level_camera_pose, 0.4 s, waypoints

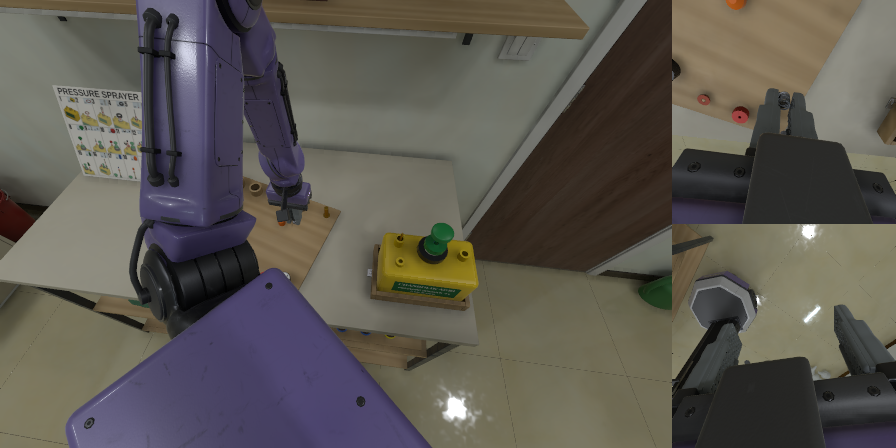R 652 281 -250, 0 100 0, 67 0 -74, 94. L -111 592 420, -1 100 1, 98 1 -19, 13. Base. Head 48 56. Camera 746, 0 83 56, 100 0 0
R663570188500600500567500426094 L472648355499600501598501481013 B500500500 E500500

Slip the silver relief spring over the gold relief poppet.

L501632348499600500578501437009
